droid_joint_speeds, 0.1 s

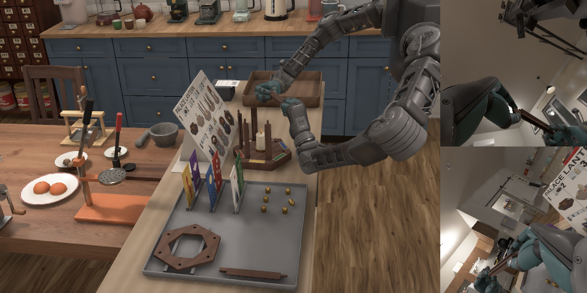R joints 59 52 -92 101 32 32 128, 479 -22 310, -32 94 16, 94 33 -4, 4, tips 15 38 125, 23 58 126, 6 57 126, -10 41 59. L joints 58 65 -104 111 55 70 2, 431 126 332, 50 -87 0, 0 0 -100, 0, tips 16 -36 124, 17 -58 126, 7 -45 63, -10 -43 56. Torso joints 514. Base. Camera 435 1578 988, 13 -87 -48, -99 -11 -7

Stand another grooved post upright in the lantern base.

[0.00, 0.00, 0.00, 0.00, 0.00, 0.00, 0.00, 1.00, 0.000, 0.000, 0.000, 0.000, 0.000, 0.000, 0.000, 0.000, 0.000, 0.000, 0.000, 0.000, 0.00, 0.00, 0.00, 0.00, 0.00, 0.00, 0.00, 0.98, -0.005, 0.033, 0.006, -0.001, -0.036, 0.005, 0.000, 0.000, 0.000, 0.000, 0.000, 0.000, 0.000, 0.000, 0.000, 0.00]
